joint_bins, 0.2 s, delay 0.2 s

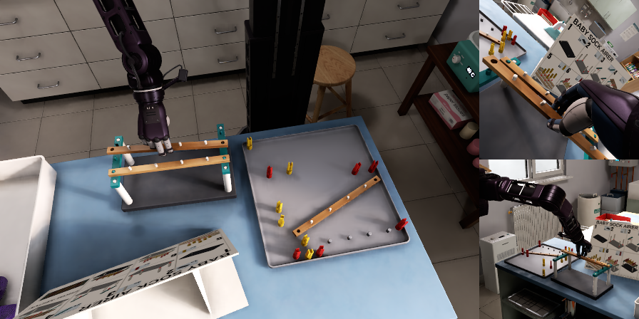R joints 97 84 -142 102 26 -18 71, 406 -418 167, 1 0 -100, 100 -4 1, 13, tips 14 25 105, 20 50 106, 5 49 105, -8 34 51, -18 34 46. Torso joints 894. Base. Camera 879 -307 809, -53 7 -84, 17 99 -3

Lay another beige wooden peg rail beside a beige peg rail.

127 127 126 123 129 139 122 0 128 128 128 128 128 128 128 128 128 128 128 128 128 128 128 128 128 128 128
